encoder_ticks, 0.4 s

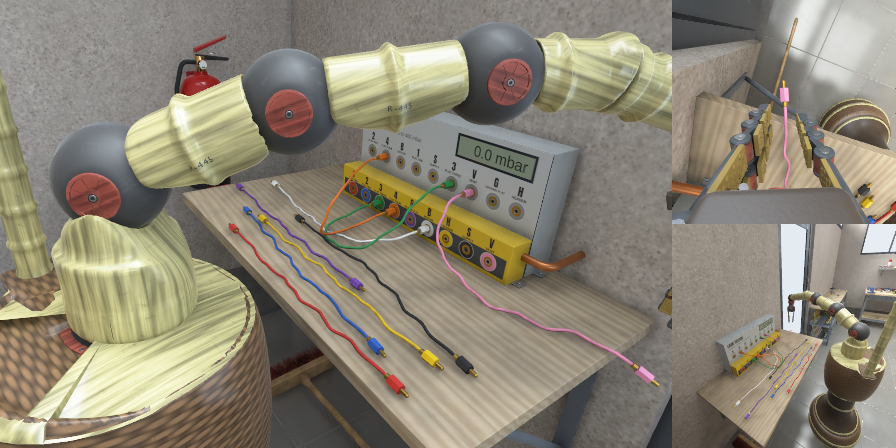R joints 44 66 4 36 5 80 36, 631 -552 113, -2 13 -99, -99 -15 0, 30. Torso joints 252. Base. Camera -174 -527 527, 68 59 -43, 66 -75 4
2551,2796,2094,2454,2100,2962,2459,30,252,0,0,2048

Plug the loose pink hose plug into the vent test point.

2542,2769,2143,2509,2092,2873,2454,30,252,0,0,2048
